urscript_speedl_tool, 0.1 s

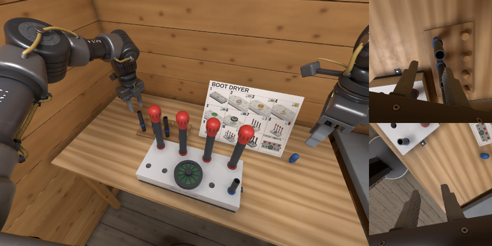R 304 293 236, 0 100 0, 65 0 76, 34. L -226 489 568, 0 100 0, 65 0 76, 40. Base. Camera 695, 0 73 69, 100 0 0

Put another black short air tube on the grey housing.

speedl(in_tool([-0.028, 0.025, -0.066, 0.00, 0.00, 0.00]), a=5) # right
rq_move(176) # right
speedl(in_tool([0.038, 0.036, 0.080, 0.00, 0.00, 0.08]), a=5) # left
rq_move(162) # left
set_base([0.000, 0.000, 0.00])
